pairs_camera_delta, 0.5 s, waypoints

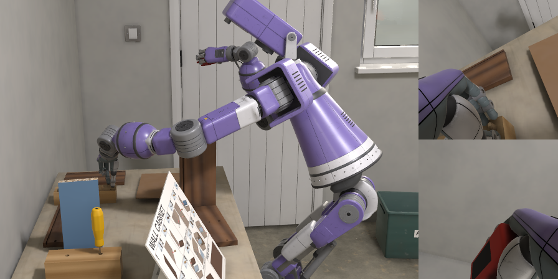R -11 -330 2436, -34 7 94, -94 -7 -33, 35, tips 3 22 122, 21 69 125, 5 75 126, -14 65 122. L -341 148 2007, 0 95 32, 35 30 -89, 14, tips 15 -32 124, 24 -61 125, 6 -62 125, -10 -40 66. Base. Camera 791, -1 -96 -29

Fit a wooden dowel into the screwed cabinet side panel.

R: position x=+0 y=-1 z=+0 grip=-15 thumb thumb_x=+9 thumb_y=+48 thumb_z=-22 index index_x=-1 index_y=-28 index_z=-12 middle middle_x=-1 middle_y=-20 middle_z=-7 ring ring_x=+2 ring_y=-4 ring_z=-1 | L: position x=+0 y=+0 z=+0 grip=-14 thumb thumb_x=+0 thumb_y=-7 thumb_z=+0 index index_x=+0 index_y=+8 index_z=+0 middle middle_x=+0 middle_y=+10 middle_z=+0 ring ring_x=+0 ring_y=+0 ring_z=+0 | base forward=+0 left=+0 turn_left=+0.0
